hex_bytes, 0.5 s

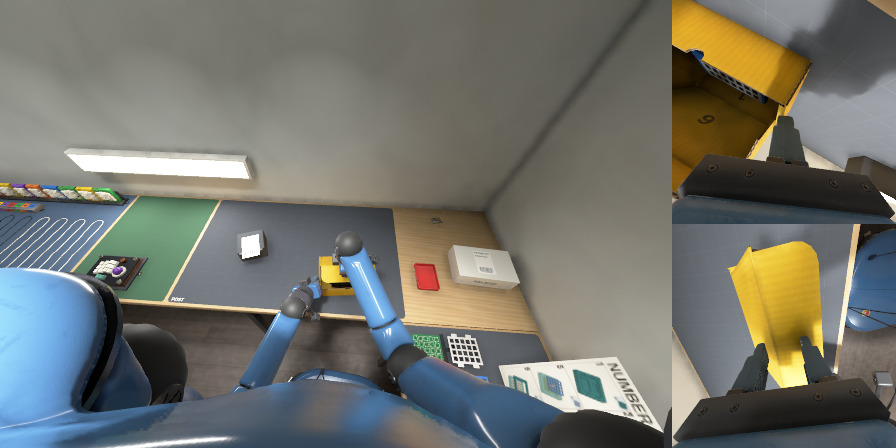R 34 735 389, 0 98 21, 4 21 -98, 46. L -79 838 387, 22 65 73, -94 35 -2, 0. Base. Camera 926, 0 78 63, 100 0 0

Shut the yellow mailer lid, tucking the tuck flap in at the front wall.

83278A99E7BA7EF7F1828800800800800800800FFC800800800
